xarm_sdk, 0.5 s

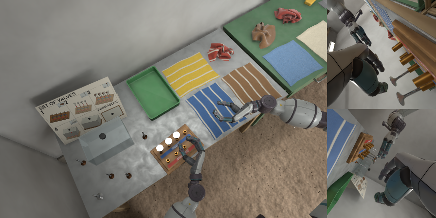R 798 -222 174, 88 47 -1, -47 88 0, 41, tips 21 27 153, 30 88 155, 6 89 154. L 759 41 141, 99 6 11, -6 100 0, 34, tips 21 -31 153, 30 -85 155, 5 -85 154. Base. Camera 526 261 1268, 37 -20 -91, -58 -81 -6
right.set_servo_cartesian([797.6, -221.6, 173.7, 148.2, 89.6, 176.2])
right.set_gripper_position(293)
right.move_thumb(21.2, 26.9, 153.0)
right.move_index(30.2, 88.0, 155.0)
right.move_middle(5.6, 88.7, 154.2)
left.set_servo_cartesian([758.6, 40.9, 140.9, -0.7, 83.5, 2.6])
left.set_gripper_position(243)
left.move_thumb(21.1, -30.6, 152.9)
left.move_index(29.5, -85.0, 154.7)
left.move_middle(5.4, -84.9, 154.2)
base.move(0.0, 0.0, 0.0)

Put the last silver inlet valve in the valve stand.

right.set_servo_cartesian([797.6, -221.6, 173.8, 147.0, 89.6, 175.0])
right.set_gripper_position(296)
right.move_thumb(21.1, 27.0, 153.0)
left.set_servo_cartesian([755.9, 51.9, 147.1, -56.0, 84.0, -51.1])
left.set_gripper_position(242)
left.move_thumb(21.6, -30.2, 152.9)
left.move_index(29.5, -85.4, 154.6)
left.move_middle(5.8, -85.4, 154.4)
